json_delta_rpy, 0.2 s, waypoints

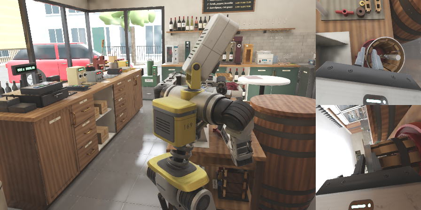R 579 111 163, 98 19 0, 0 1 -100, 20. L 594 245 217, 50 24 -83, 42 -91 -1, 20. Base. Camera -635 -661 645, 57 77 -28, 80 -60 -2

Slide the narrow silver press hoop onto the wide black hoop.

{"right": {"position": {"x": -0.7, "y": -0.7, "z": -3.1}, "rotation": {"roll": 0.3, "pitch": -0.2, "yaw": 0.0}, "grip": 0.00}, "left": {"position": {"x": -0.2, "y": 0.0, "z": 0.2}}}
